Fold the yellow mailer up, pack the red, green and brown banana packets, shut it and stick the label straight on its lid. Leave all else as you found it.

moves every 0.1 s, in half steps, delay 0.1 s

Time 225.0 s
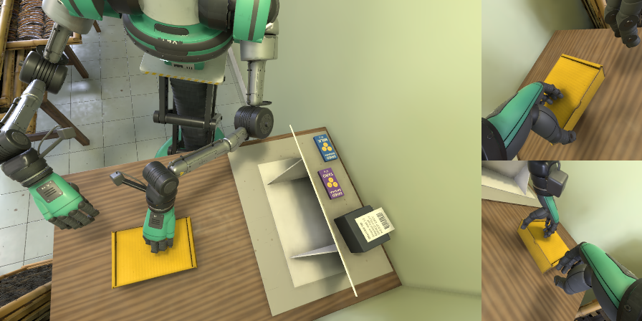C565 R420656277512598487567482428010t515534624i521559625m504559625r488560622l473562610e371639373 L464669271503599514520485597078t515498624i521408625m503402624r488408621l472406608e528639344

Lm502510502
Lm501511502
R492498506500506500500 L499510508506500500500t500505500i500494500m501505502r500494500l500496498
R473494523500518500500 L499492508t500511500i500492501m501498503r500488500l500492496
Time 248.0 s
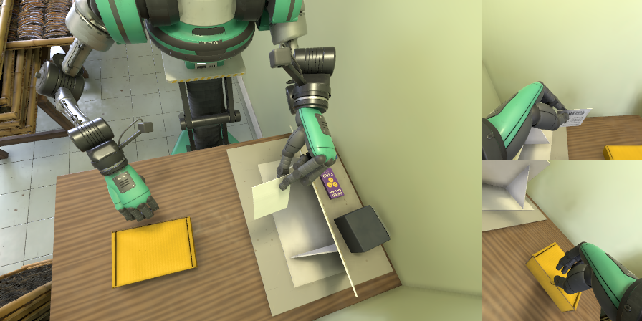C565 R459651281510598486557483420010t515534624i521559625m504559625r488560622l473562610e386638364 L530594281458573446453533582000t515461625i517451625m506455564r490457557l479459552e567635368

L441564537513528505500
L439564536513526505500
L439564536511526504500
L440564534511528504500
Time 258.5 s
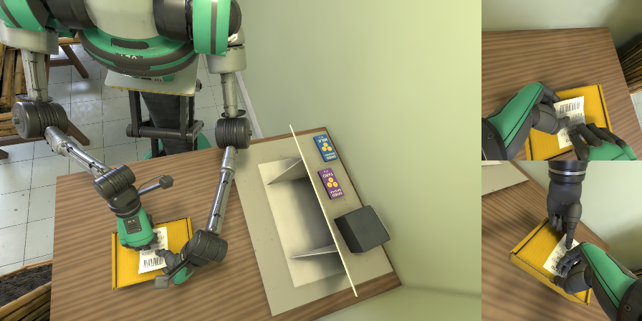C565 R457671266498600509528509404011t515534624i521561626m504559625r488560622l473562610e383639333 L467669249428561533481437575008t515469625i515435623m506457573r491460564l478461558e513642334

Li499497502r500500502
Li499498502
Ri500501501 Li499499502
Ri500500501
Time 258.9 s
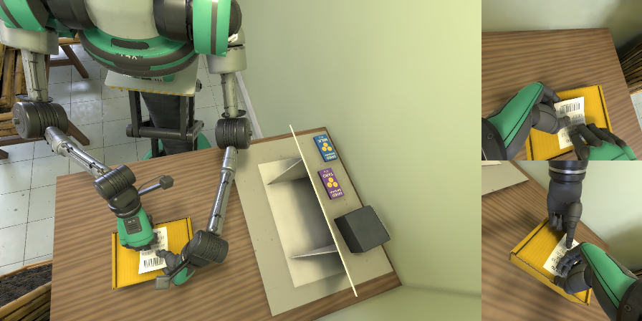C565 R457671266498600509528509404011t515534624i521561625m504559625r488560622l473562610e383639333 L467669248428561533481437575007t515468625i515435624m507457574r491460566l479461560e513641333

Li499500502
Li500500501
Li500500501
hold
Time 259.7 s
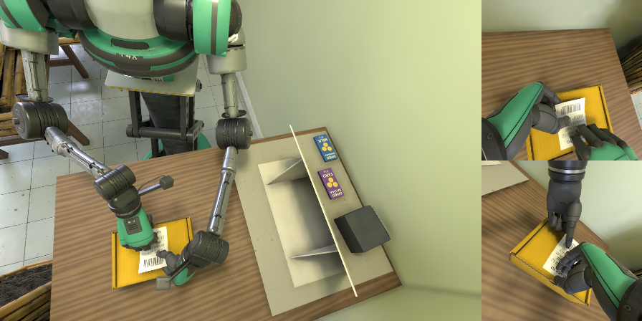C565 R457671266498600509528509404010t515534624i521559626m504559625r488560622l473562610e383639333 L467669248428561533481437575006t515468625i515437626m507457574r491460566l479461560e513641333

hold
R499512502 L500498494i500500499
R499514502i501502500 L502498488i500501499
R497514503 L503498484
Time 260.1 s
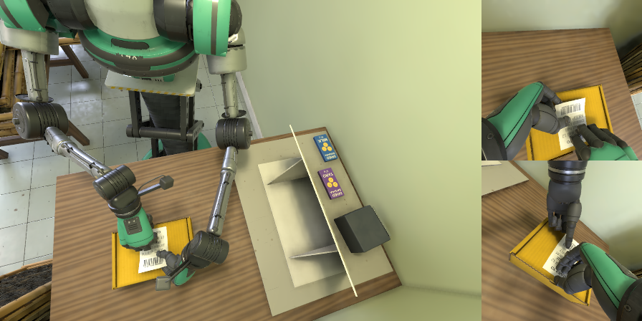C565 R457671266498600509528509404010t515534624i521559626m504559625r488560622l473562610e383639333 L467669248428561533481437575006t515468625i515438626m507457574r491460566l479461560e513641333

L504498482
R499514504 L505498480
Ri500503501 L505498479
L505500479
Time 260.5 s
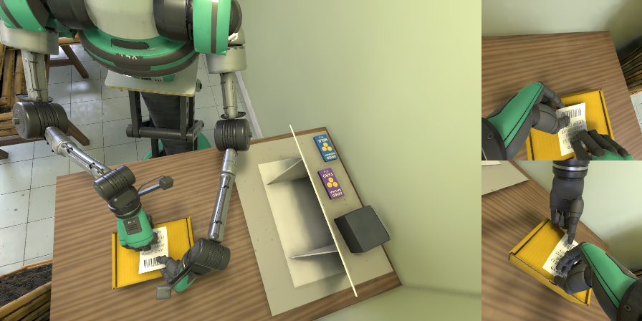C565 R457672265498600508528509404010t515534624i521559625m504559625r488560622l473562610e383640333 L468668244428561533481437575005t515468625i515439625m507457574r491460566l479461560e512638330

L505500479
Rm500501501
hold
Ri500504502m499502501 L501500498
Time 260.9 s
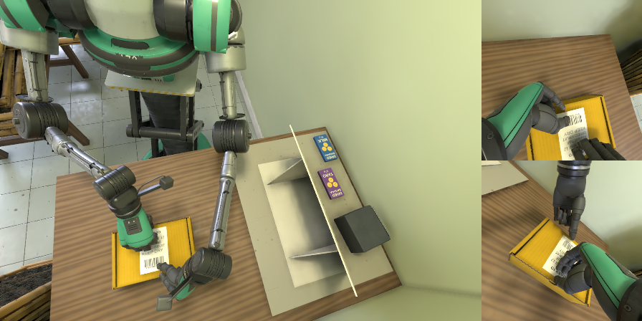C565 R457672265498600508528509404010t515534624i521559625m504559625r488560622l473562610e383640333 L469668240428561533481437575005t515468625i515439625m507457574r491460566l479461560e511635327

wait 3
Ri500505501
Rm500502500
Rm501502500 L501502496
hold
Rm501501501
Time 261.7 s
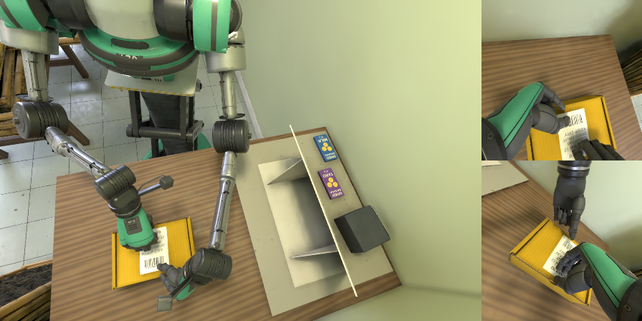C565 R457671266498600508528509404011t515534624i521559625m504560625r488560622l473562610e383640333 L469668240428561533481437575005t515468625i515439625m507457574r491460566l479461560e511635327

hold
Ri501505502
L509486492
L525458481
Ri500506502m499500501 L542438476
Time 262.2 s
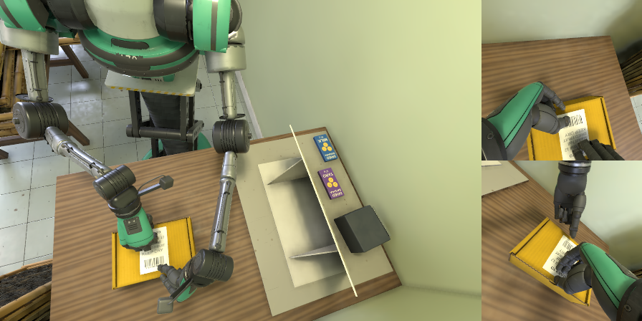C565 R457671266498600508528509404011t515534624i521559625m505560625r488560622l473562610e383640333 L470666239428561533481437576005t515468625i515439625m507457574r491460566l479461560e511634326

L547430480
R502514494 L549430487
R505514480 L549428492
R509512467i501508502 L551430494
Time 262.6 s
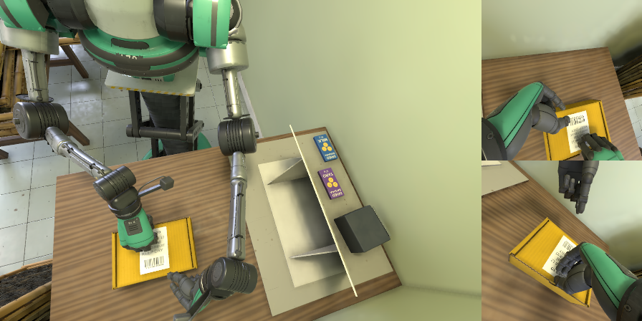C565 R457672265498600509528509404008t515534624i521556625m504558625r488560622l473562610e384639333 L480651235428561532481437576005t515468625i515439625m507457574r491460566l479461560e515626322

R509510461i501511502m500504501 L551432498499500502500
R510510459i501512503 L540448499
R510512459i501513503m500505502 L520476498
R510512457m500507503
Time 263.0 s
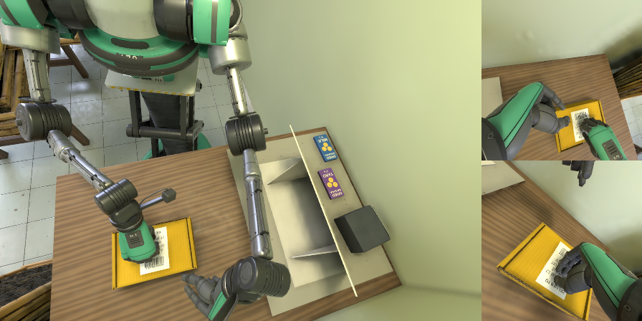C565 R460671257498600509528510405006t515534624i521554623m504556624r488560622l473562610e388636329 L489639236427561532481438576005t515468625i515439625m507457574r491460566l479461560e519621320

R510514459i501516504
R510514457i501517504m499508503
R510514459i501517504e525472483
R507506468t500495500i501523503m499514503r500506500l500506500e513466479
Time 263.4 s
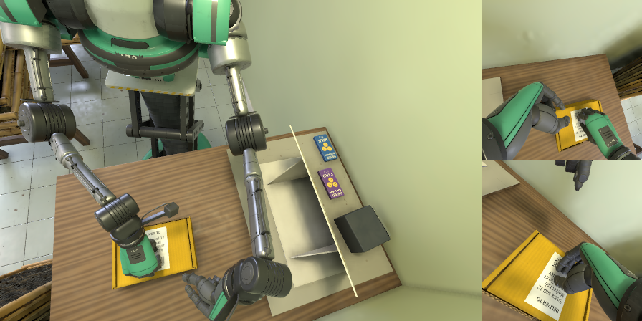C565 R462671249498600509528510404008t515534624i521556624m504558624r488560622l473562610e394632326 L489638236427561532481438576005t515468625i515439625m507457574r491460566l479461560e519620320

R502490482t500489500i501531502m500521502r500509500l500511500e498470480
R486476497500498500500t500495500i500523502m500513502r500505500l500505499e475484487
R464464511496492499500t500493500i500517499m501507499r500507500l500506499
R442456520492488497500t500491500i499500499m500503499r500510500l500509500
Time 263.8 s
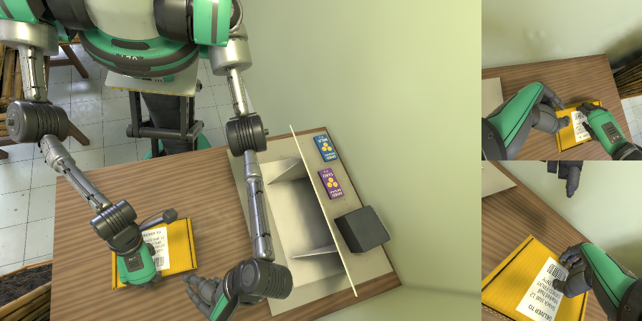C565 R461668246498600509529509405038t515526624i522583627m504575627r488567622l473570609e394626323 L490639235427561532481437576005t515468625i515439625m507457574r491460566l479461560e519620320

R430458527491484495500t500487500m500506499r500511500l500511500
R425462529491484495500i500495500r500510500l500508500
R423464528491484495500i500497500m500502500r500505500l500505500
R423464528491482495500
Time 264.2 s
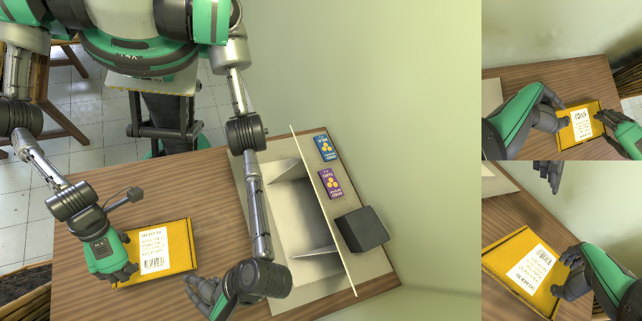C565 R446659252500600501540501408051t515515625i521582626m504581626r488579622l473581609e376629326 L489639235427561532481437576005t515468625i515439625m507457574r491460566l479461560e519620320

R423464528492482497500
R423464528492482497500e416490537
R421462528491482495500
R438472521493486496500
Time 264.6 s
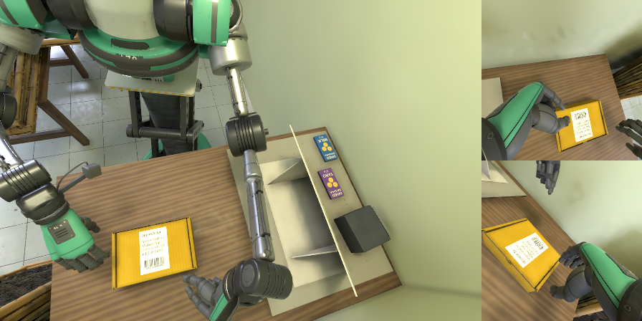C565 R430651258503600495551494414052t515513624i521581626m504580626r488580622l473583609e358630333 L490639235427561532481437576005t515468625i515439625m507457574r491460566l479461560e519620320

R471486511
L502500501
hold
hold
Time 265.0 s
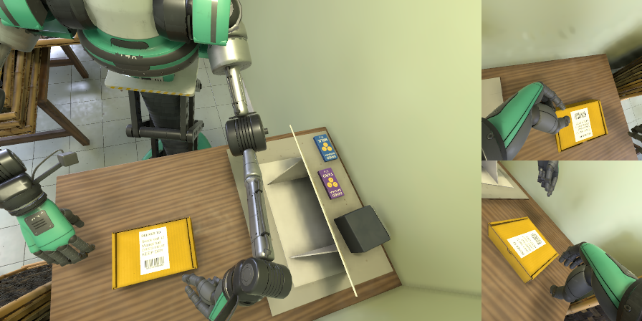C565 R424648260505600492555491417052t515513624i521581626m504580626r488580622l473583609e349628338 L490639235427561532481437576005t515468625i515439625m507457574r491460566l479461560e519620320

hold
hold
R497500501 L497498503
L499498502
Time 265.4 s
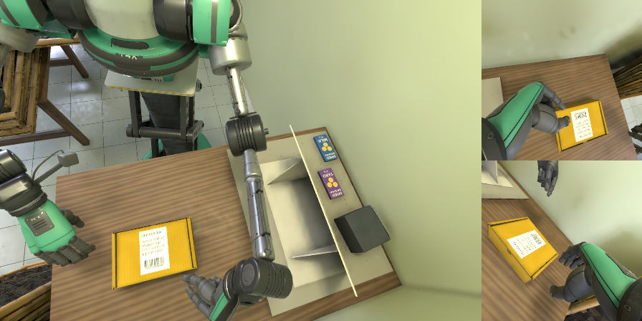C565 R424648260505600493555491417052t515513624i521581626m504580626r488580622l473583609e350628338 L489639235427561532481437576005t515468625i515439625m507457574r491460566l479461560e520620320

hold
L500498500
hold
hold
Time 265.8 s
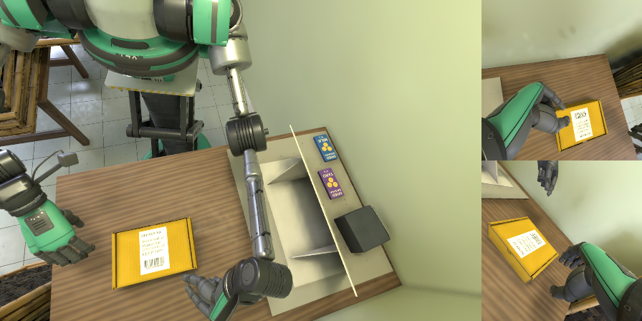C565 R424648260505600493555491417052t515513624i521581626m504580626r488580622l473583609e350628338 L489639235427561532481437576005t515468625i515439625m507457574r491460566l479461560e520620320

hold
hold
hold
hold
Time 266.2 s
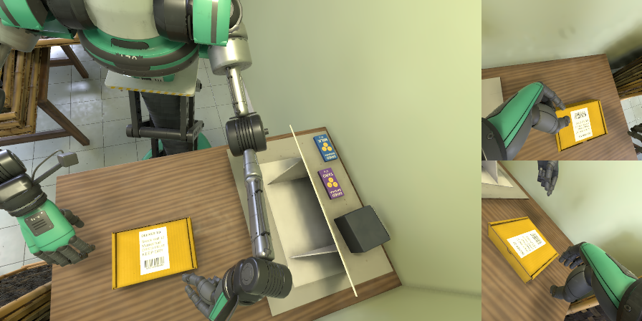C565 R424648260505600493555491417052t515513624i521581626m504580626r488580622l473583609e350628338 L489639235427561532481437576005t515468625i515439625m507457574r491460566l479461560e520620320

hold
hold
hold
hold
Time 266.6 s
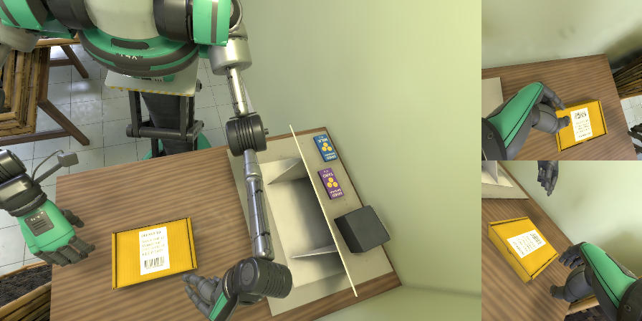C565 R424648260505600493555491417052t515513624i521581626m504580626r488580622l473583609e350628338 L489639235427561532481437576005t515468625i515439625m507457574r491460566l479461560e520620320

done
